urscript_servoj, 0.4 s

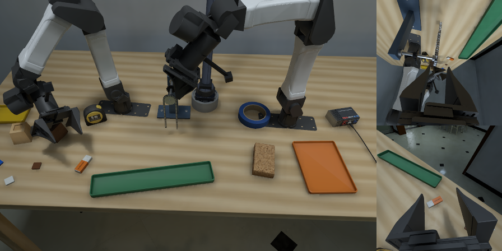R joints -57 3 131 59 29 55, 307 -376 123, 67 57 -48, 73 -62 28, 75. L joints 71 2 90 52 83 -11, 174 -67 201, 8 -60 -80, 99 10 3, 38. Camera 787 23 729, -67 -7 -74, -11 99 0
servoj([-0.9961, 0.0589, 2.2902, 1.0345, 0.5143, 0.9662]) # right
rq_move(0) # right
servoj([1.2404, 0.0282, 1.5675, 0.9082, 1.4547, -0.1987]) # left
rq_move(125) # left

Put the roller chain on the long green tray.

servoj([1.2547, 0.0680, 1.5959, 0.8034, 1.4268, -0.1704]) # left
